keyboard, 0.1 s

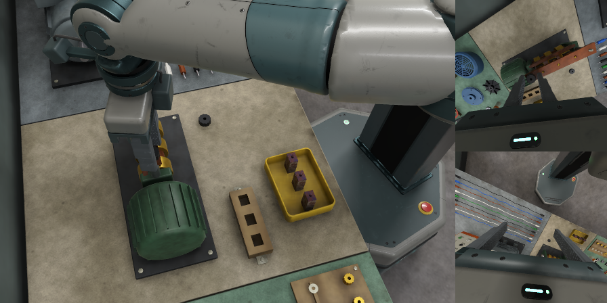R 59 364 834, 0 100 0, 52 0 -85, 128. L -107 572 358, 0 100 0, 5 0 100, 35. Camera 763, 1 85 53, 100 -2 0

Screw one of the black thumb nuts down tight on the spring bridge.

L> q11
